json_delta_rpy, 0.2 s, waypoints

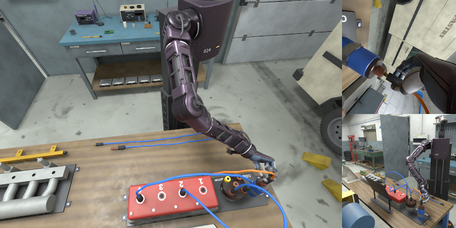R 631 -86 168, 88 -33 -35, 33 94 -7, 12, tips 12 27 105, 20 52 105, 5 51 104, -8 36 47, -18 35 42. Base. Camera 588 -510 803, -54 34 -77, 53 85 -1

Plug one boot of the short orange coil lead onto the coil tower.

{"arm": {"position": {"x": 0.0, "y": -0.3, "z": -2.0}, "rotation": {"roll": 0.1, "pitch": 0.5, "yaw": 0.0}, "grip": 0.00, "thumb": {"thumb_x": 2.5, "thumb_y": 25.5, "thumb_z": -11.4}, "index": {"index_x": -2.1, "index_y": -12.4, "index_z": -4.9}, "middle": {"middle_x": -0.7, "middle_y": -11.0, "middle_z": -5.0}, "ring": {"ring_x": 0.0, "ring_y": 0.1, "ring_z": 0.5}, "little": {"little_x": 0.3, "little_y": 0.0, "little_z": -0.1}}, "base": {"forward": 0.0, "left": -0.1, "turn_left": 0.0}}
